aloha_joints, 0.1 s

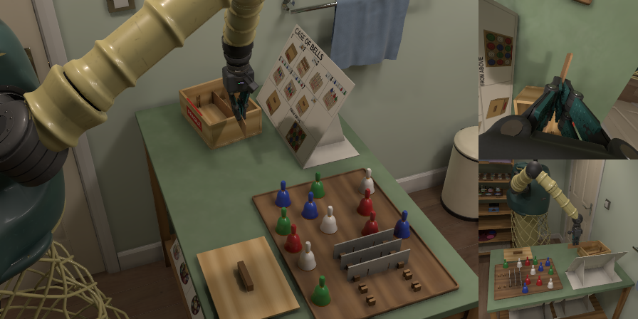R joints 121 14 33 101 -55 -40 -10, 743 -50 173, 2 5 -100, -90 43 1, 2. Torso joints 737. Base. Camera -190 -1130 1125, 51 59 -62, 74 -67 -4
[2.118, 0.240, 0.571, 1.761, -0.966, -0.690, -0.170, 0.02, 0.737, 0.000, 0.000, 0.000]

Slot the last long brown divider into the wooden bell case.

[2.074, 0.188, 0.636, 1.693, -0.966, -0.719, -0.245, 0.00, 0.737, 0.000, 0.000, 0.000]
